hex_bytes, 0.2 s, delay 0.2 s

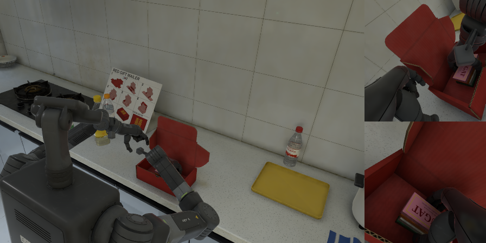R -33 884 988, 0 100 0, 52 0 86, 53, tips 15 11 124, 21 79 125, 4 80 125, -13 80 122, -28 76 109. L -170 767 1062, 24 97 10, -90 26 -35, 44, tips 15 -6 124, 15 -88 126, 6 -43 75, -10 -40 66, -21 -39 59. Base. Camera 1702, 2 51 86, 100 -4 0

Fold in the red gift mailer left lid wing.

7FE7FE7D78008008006148007E280080181C80080081E80180081A8008008208008008008008008008004A18008148018067E97FA800800800800800800800800800800800800
